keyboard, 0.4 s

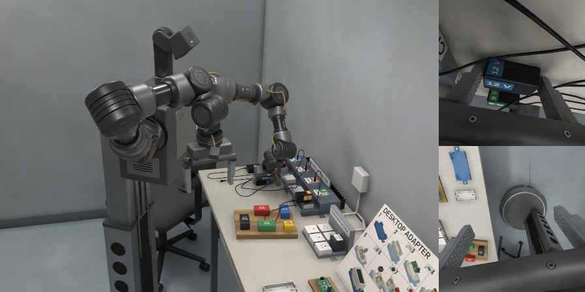R -18 678 1179, 0 100 0, -93 0 -37, 110. L 216 1156 2047, -13 82 56, -98 0 -22, 74. Base. Camera 1179, 1 43 90, 100 -1 0

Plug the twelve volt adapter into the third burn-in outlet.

L> x40
